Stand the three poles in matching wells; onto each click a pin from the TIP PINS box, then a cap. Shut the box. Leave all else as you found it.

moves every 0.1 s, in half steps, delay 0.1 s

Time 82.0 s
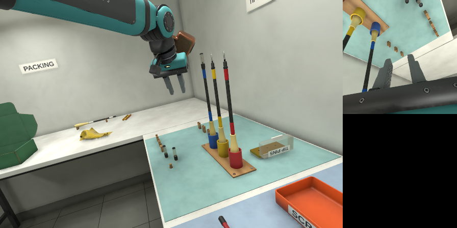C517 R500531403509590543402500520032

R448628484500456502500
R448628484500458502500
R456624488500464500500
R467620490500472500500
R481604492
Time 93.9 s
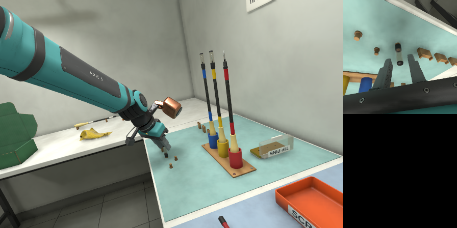C517 R479583408528590534422500563032

hold
R498498498500500500468
hold
hold
hold
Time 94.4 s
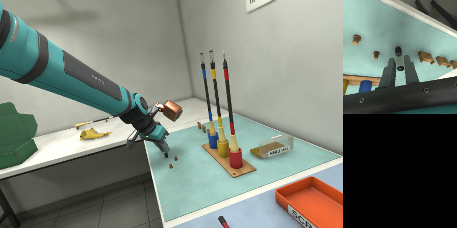C517 R479584408528590534422500563013

R500494498
R500476498
R501454496
R512426490
R526404482
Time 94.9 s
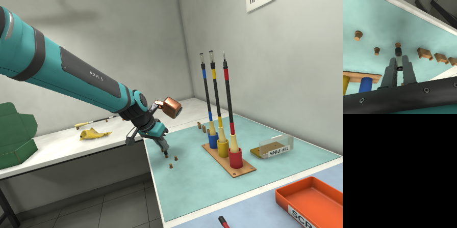C517 R479580407528590534422500563012

R542390473
R553382467
R560380460
R562380461
R562378461
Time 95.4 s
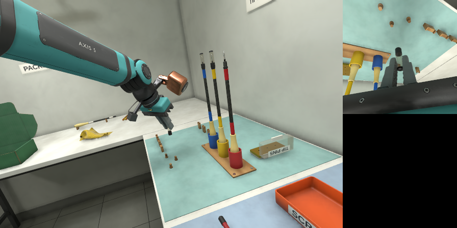C517 R489557402527590534422500563012

R562378461
R563378459
R563378459
R562380461
R562380461
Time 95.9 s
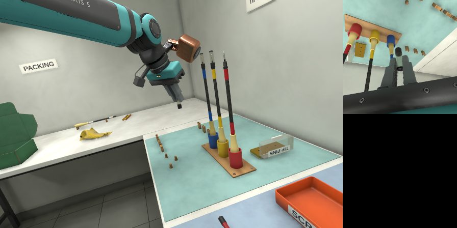C517 R503531393527590534422500563012

R562380461
R562378461
R562378461
R562380461
R567390458
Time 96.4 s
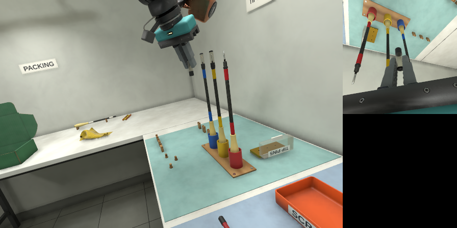C517 R516505385527590534422500563012

R574406455
R581436450
R581466448
R567498458
R546520470
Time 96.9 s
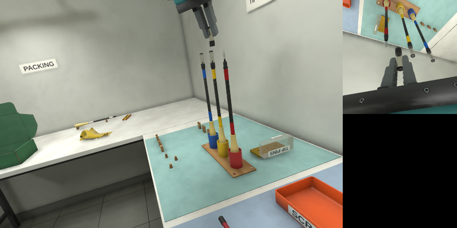C517 R533490376527590534422500563012

R524520482
R508512491
hold
hold
hold
hold
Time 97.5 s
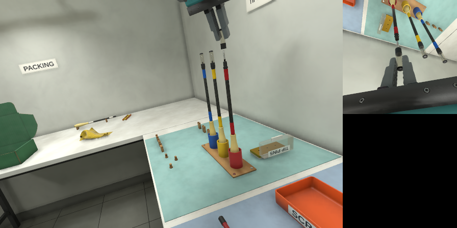C517 R537494373528590534422500563012

R498500498
R498504498
R498508498
R498510498
R498512498
R496512497
R498512500
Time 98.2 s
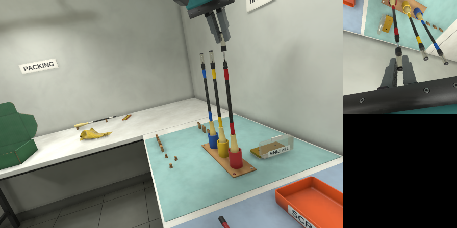C517 R537496373528590534422500563012

R498512500
R498512500
R498512498
R498512498
R498512498
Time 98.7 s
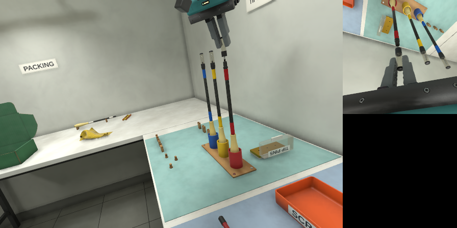C517 R537499373528590534422500563012

R498512498
R498512498
R498510498
R498510500
R498510500
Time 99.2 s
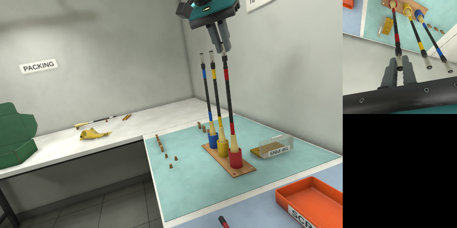C517 R537502373528590534422500563012

R498512500
R498512498
R498512498
R498512498
R498512498
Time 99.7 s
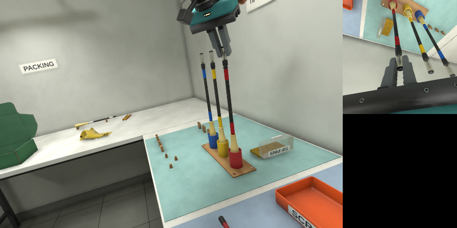C517 R537505373528590534422500563012

R498516498
R500518500
R498498500500500500500
R500498500
hold
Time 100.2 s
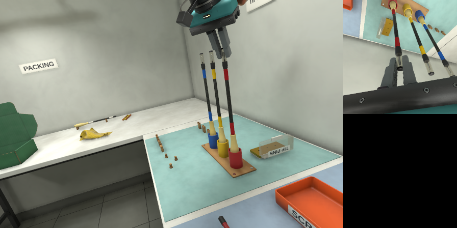C517 R537505372528589535422500563012

hold
R498498500500500500500
hold
hold
R498498498500500500520
R500498500
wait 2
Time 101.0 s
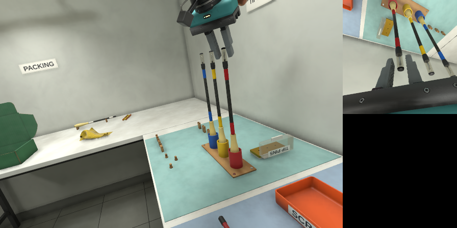C517 R537505373528590534422500563032

hold
R498480498
R498452498
R523438498
R557442499498498502514
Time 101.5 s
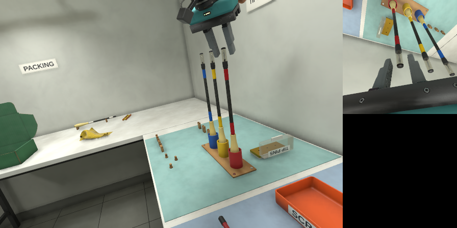C517 R537503373528590534422500563032

R587478500498488502500
R597524502498476502500
R586566500498466500500
R569588499496458499500
R555600500496456499500
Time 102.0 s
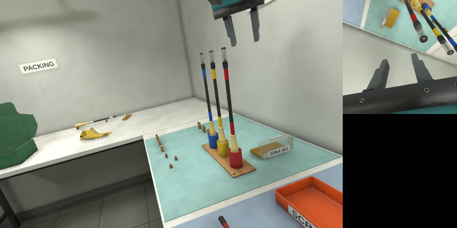C517 R553501373523590536416500554046

R549602501496454499500
R549606499496454499500
R547604499496454499500
R547604499496454501500
R547604499496454501500
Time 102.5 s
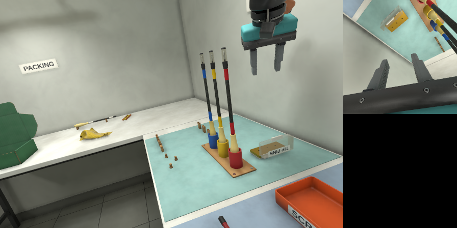C517 R565523374511592539403502522046

R549602499496452501500
R547604497496452501500
R547604499496454501500
R547604497496454499500
R547602497496454499500
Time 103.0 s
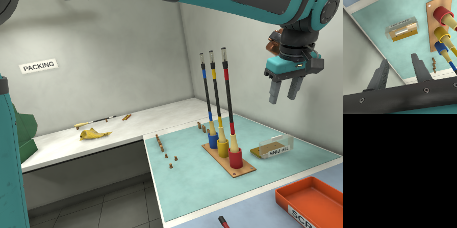C517 R575546374496593537401501487046

R547600497496454501500
R541588498496460501500
R533570498498470502500
R521544498498480500500
hold
